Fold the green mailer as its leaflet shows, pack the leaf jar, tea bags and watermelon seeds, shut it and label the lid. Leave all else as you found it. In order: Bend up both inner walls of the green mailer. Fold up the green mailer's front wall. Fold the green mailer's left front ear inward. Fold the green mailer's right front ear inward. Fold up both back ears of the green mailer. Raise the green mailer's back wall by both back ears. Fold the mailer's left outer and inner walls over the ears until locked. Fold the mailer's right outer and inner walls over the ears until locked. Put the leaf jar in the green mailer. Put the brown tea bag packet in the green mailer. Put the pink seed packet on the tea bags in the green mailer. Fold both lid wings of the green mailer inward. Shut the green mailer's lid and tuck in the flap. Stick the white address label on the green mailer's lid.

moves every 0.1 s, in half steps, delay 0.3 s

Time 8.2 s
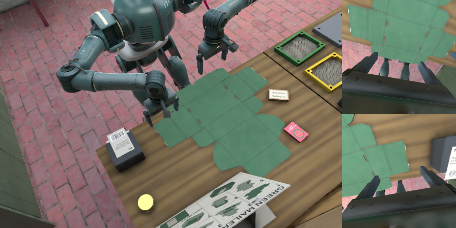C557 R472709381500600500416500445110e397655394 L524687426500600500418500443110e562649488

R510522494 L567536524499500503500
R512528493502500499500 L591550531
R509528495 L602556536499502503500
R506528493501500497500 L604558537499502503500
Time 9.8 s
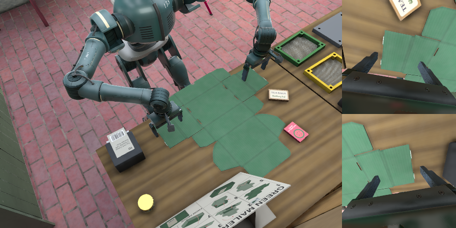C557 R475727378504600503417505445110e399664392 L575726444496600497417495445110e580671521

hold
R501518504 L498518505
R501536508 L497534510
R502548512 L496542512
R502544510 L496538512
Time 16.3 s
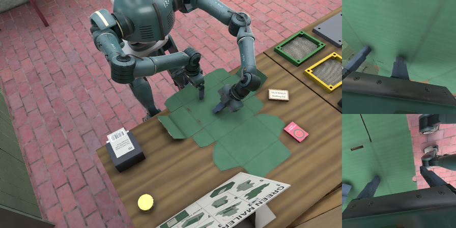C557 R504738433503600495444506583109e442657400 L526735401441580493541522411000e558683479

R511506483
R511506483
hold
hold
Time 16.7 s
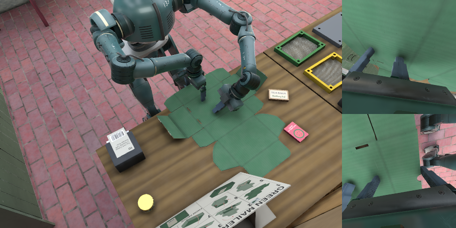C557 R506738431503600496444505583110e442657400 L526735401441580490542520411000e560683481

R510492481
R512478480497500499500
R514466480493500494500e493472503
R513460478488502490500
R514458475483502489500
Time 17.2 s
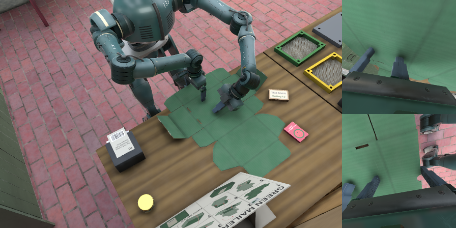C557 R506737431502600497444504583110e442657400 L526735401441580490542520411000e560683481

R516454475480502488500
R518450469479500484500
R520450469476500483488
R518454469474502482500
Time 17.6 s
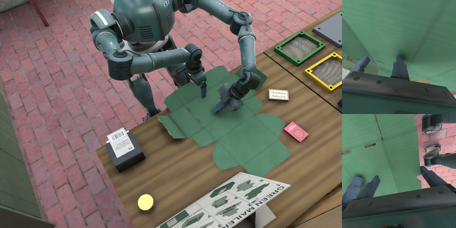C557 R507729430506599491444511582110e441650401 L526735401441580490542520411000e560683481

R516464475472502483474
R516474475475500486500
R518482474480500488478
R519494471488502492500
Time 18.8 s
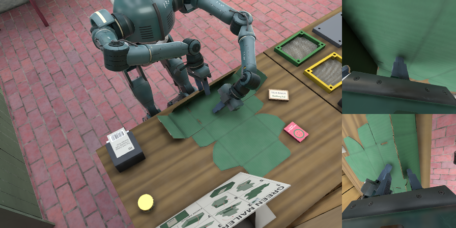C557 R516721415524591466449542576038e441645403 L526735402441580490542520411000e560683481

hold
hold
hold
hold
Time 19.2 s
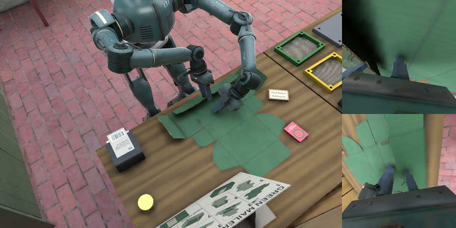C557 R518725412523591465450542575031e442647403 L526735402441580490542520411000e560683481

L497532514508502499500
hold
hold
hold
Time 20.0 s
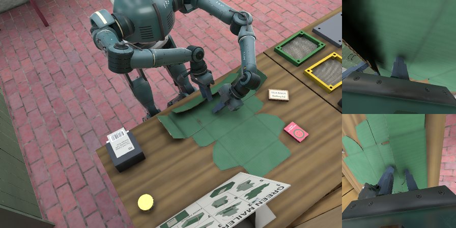C557 R518725412523591464450543575031e442646403 L526735402441580490542520412000e560683481

R446496527525500516500
R416520526546498530487
R422532515551498532500 L497532514
R449534502543498528494 L500528517506506498500
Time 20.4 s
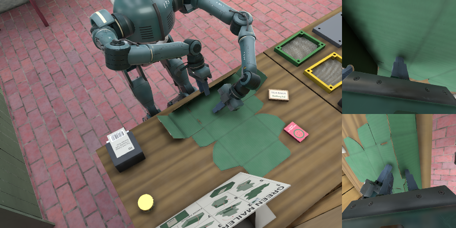C557 R514719418522592468449539577027e438644402 L526735402440580490542521412000e560683481

R475538497524500519500 L514504527497516493500
R490546497e504524494 L536474538487526488500
R497548499e507518497 L553440542478532487500
R500548500500500500495e507518497 L559412542474534488500
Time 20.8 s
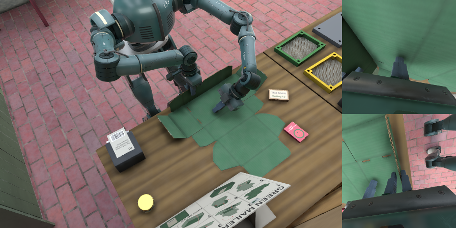C557 R500726420501600499444502583012e431652396 L526735403440580491540520410000e561683483

R499542498 L560408544476532488500
R498536501 L557412547476532488500
L543430567476532488500e538464571
R499512503 L527450588475532490500e543478595
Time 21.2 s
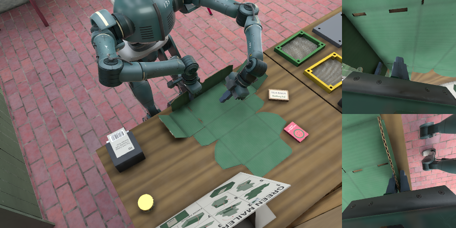C557 R499735420500600500444500583005e432656396 L537722412447584491520502402000e570674493

L508476606475532490500e541492613
L494492614475532490500
L487498616477532490500
L485500617477532490500
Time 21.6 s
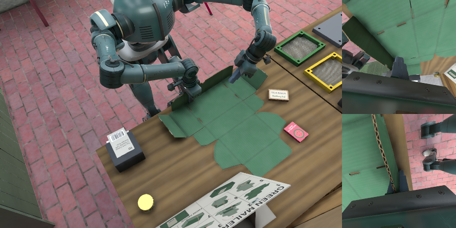C557 R499738420500600500444500583004e433656396 L545708427451586487496482402000e578669512

L485508613477532490500
L486524602475532490500
L490558553475532490500
L496588501475532490500
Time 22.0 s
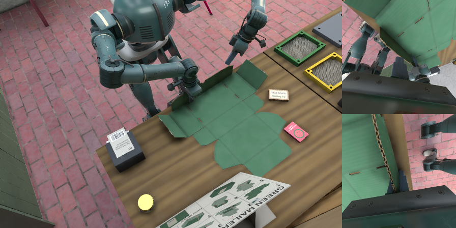C557 R499738420500600499444501583004e433656396 L542707452456588481471466410000e581671538

L501586474477532490500e501518491
L503562473477530490500e501516491
L502532484485518493500e500512494
L500512496495506498500e500502500
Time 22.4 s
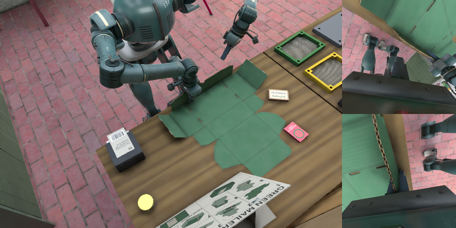C557 R499738420500600499444501583004e433657396 L540721460457587475449454428000e580676547

Le500498500
L501500497
hold
L504502499
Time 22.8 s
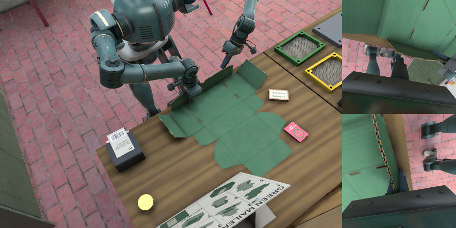C557 R499738420500600499444501583005e433656396 L541727458458586472439450438000e580677546

L520502490
L536500478
L541500467
L536502459
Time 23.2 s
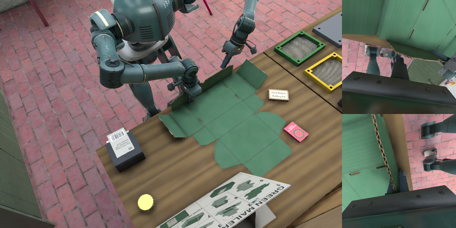C557 R499738420500600499444501583005e433656396 L541727457458586472439451438000e580677545

L526502451
L516500447
L503500447
L493500447
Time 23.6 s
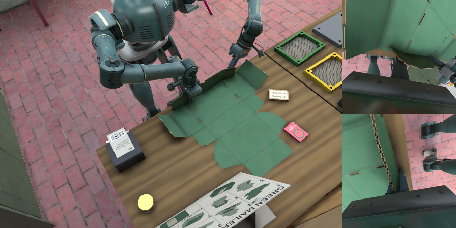C557 R499737419500600499444501583005e433656396 L549727450458586473439451438000e581678538

R497512503 L481500451
L472500455
L464500462
L454500470e496494467
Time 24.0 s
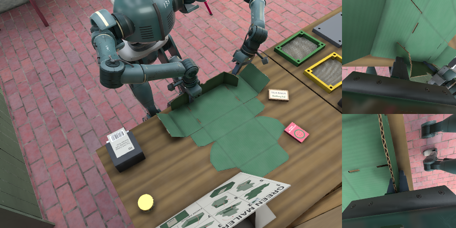C557 R499738419500600499445501583005e433656396 L549727439458586473439451438000e581679527

L449502483
L448502494
L448502505
L452500514
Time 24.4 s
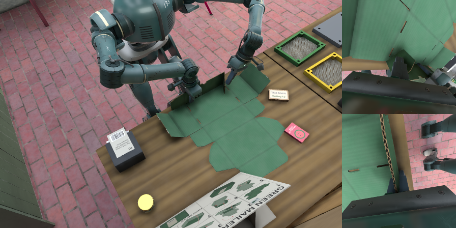C557 R499738419500600499445501583005e433656396 L541726432458587472439451438000e580679520

L473500513
L491496505
L506476498
L514452497
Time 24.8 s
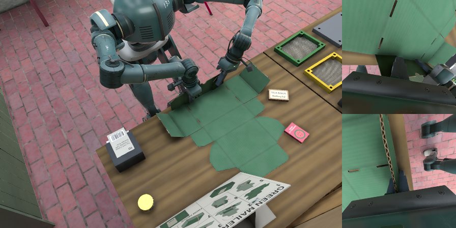C557 R499737420500600499444501583005e433656396 L530726433458586472439450438000e580679519

L521436498
L522436500
L515458501
L506484500
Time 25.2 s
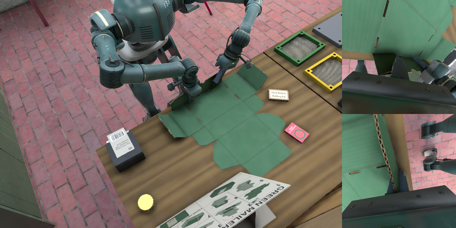C557 R499738420500600499444501583005e433656396 L532720433458586472439450438000e580676519

hold
hold
hold
hold
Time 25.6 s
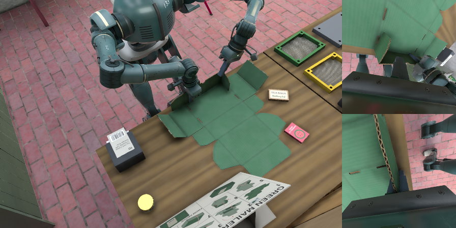C557 R499738420500600499444501583005e433656396 L534712434458586472439450438000e580674520

L501502497
L501504497
hold
hold
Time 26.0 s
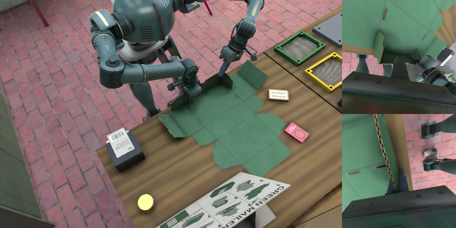C557 R499738420500600499444501583005e433656396 L534712433458586472439450438000e580674519

hold
R496512506503500501515 L507494508500500500540
R492510512503500501531 L513488518
R491508514 L516486524
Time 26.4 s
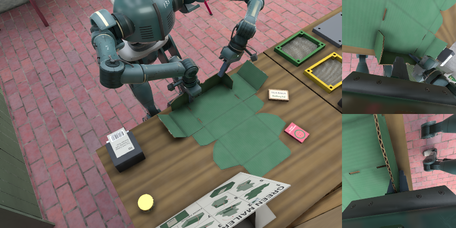C557 R499738420500600499444501583005e433656396 L534712433458586472439450438000e580674519

R492502512500500500525 L515488522504494499540
R493484509 L503492525516464496537
R494462507 L492496529529428491500e500464504
R495450504 L484500530536412488500e498458488
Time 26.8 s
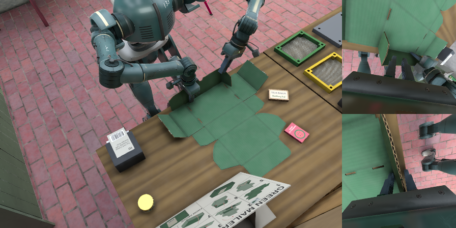C557 R497737423500600500444500583037e432656396 L537710438459587472440451437025e581673524

R498450501 L480502525538408488500e493458466
R499450498 L476508516539408489500e487464443
R499440496499496498500 L472506506539406489500e480460426
R497440497498476490500 L470510499539406489500e471464413
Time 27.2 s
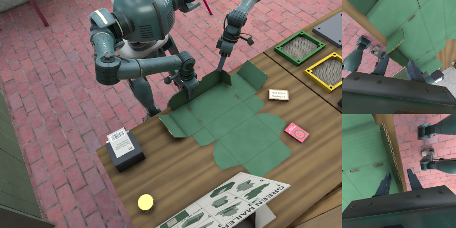C557 R496729423500600500444500583044e430651396 L534710444481595476485473405053e580665522

R494442496499456481460 L471516492536412488500e464470411
R483450494498446477460 L479542495521446494500
R474444506496436472461 L494580500513472495497
R469446508493434464500 L505614509
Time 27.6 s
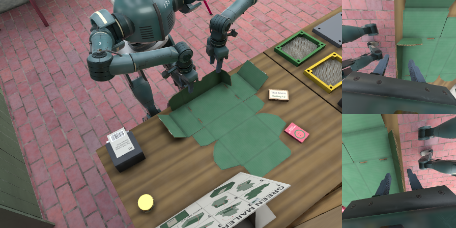C557 R495718421505600500434503575039e423648396 L527710444498600494545496411053e575657506

R461454504494434457500e380512499 L505624507522494491493
R439498491494440468500 L499582498
R440508493496442472500 L501558497507498495481
R444514494497442475500 L507542495
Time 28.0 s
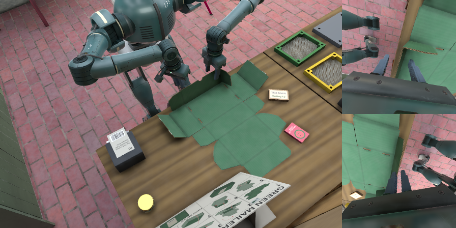C557 R487710421522598505410518540003e404650394 L527728443498600497555499416053e575665503

R449520490497442475500 L507532491502500499482
R470536488497442475500 L507524491
R495548487498444477500 L507516491503500501482
R516556485498454484500 L509514490
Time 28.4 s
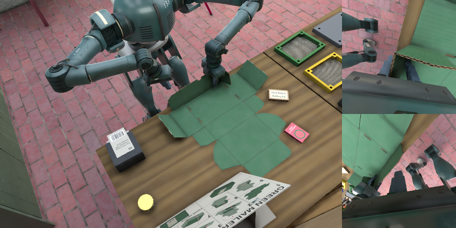C557 R475713420536592515407537500000e381660397 L528736442501600499555499417026e574669500

R524552484498468488500e520518490 L508514493
R522542490500482494500 L505514496
R516530492
R510518494
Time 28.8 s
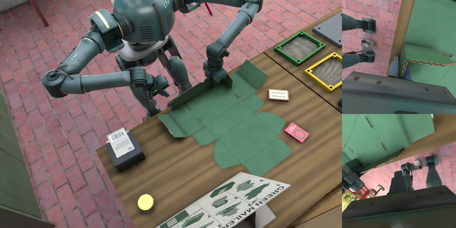C557 R476723417541587527418548469000e379668397 L529737439501600500555499417005e573669499

hold
hold
hold
hold
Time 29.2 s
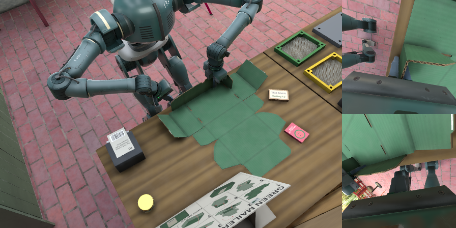C557 R478727416541587528419549467000e381669396 L529737439501600500555500417005e573669498

hold
R501502497
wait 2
R503500475
R506500455
R516500447
R524502452
R536502459
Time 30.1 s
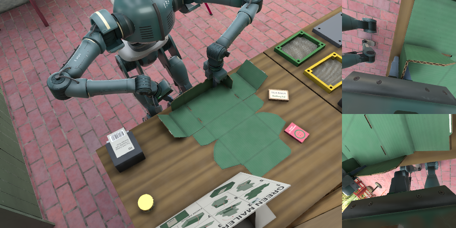C557 R478727413541587528419549467000e381669396 L529737439501600500555500417005e573669498

R543502466499500498500
R548500475
R550500485500500500500
R555500498e551494489
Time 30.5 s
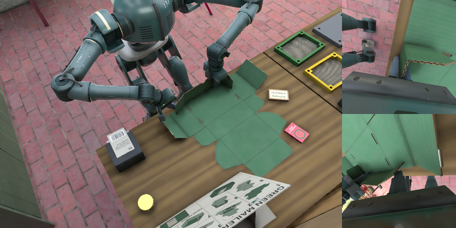C557 R484727403541587528419549467000e388670394 L529737439501600500556500417005e573669498

R555502509e550492491
R550502519
R543502528
R536500538
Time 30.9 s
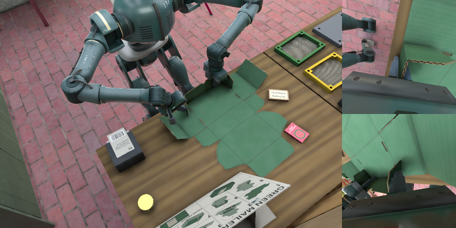C557 R495727402541587528419549467000e399669392 L529737439501600500556500417006e573669498

R528500545
R517502549
R508502548
R501502532
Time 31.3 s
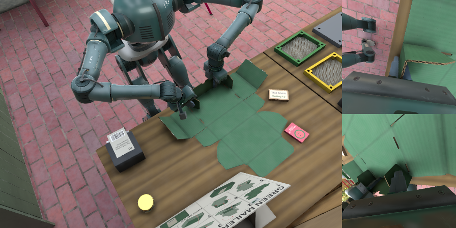C557 R503727408541587528419549467000e406669391 L529737439501600500556499417006e573669498

R502498510 L503514501501500502500
R498476494
R498452488
R493436481e486468503
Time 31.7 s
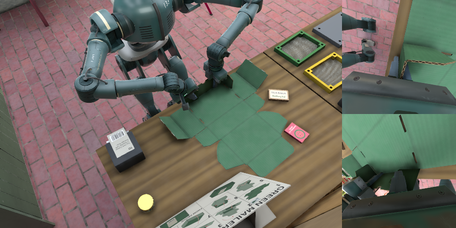C557 R504727416542587527420549467000e408668391 L529737439501600500556499417006e573669498

R490434480
R494456485
R500486494
hold
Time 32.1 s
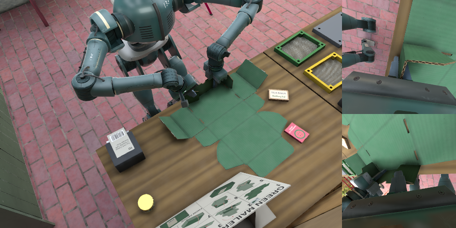C557 R503717414542587528420549467000e405662392 L529737439501600500556499417006e573669498

hold
hold
hold
hold
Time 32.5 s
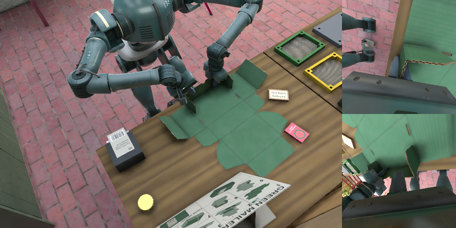C557 R503713413542587528419549467000e405662392 L529737439501600500556499417006e573669498

R502504499
hold
hold
hold
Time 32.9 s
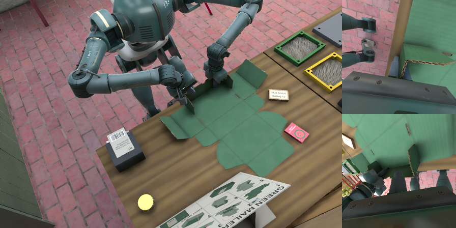C557 R503713413542587528419549467000e405662392 L529737439501600500556499417006e573669498

R504500483497498503540 L502514510501496502514
R509498469495496508540 L501512519501494502530
R513496461493494509540 L500510522501494502500
R513496456491494510540 L499504520503496501524
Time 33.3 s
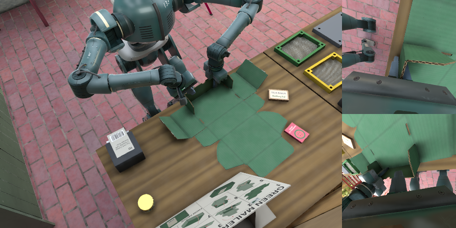C557 R503713412541587527419548466000e406662392 L529737439500600499557499418011e573669499

R514498454491494510540 L498486516
R514498454491494510540 L498462511
R513496454491494510540 L501436502
R513496454491496510540 L503422497500500500540
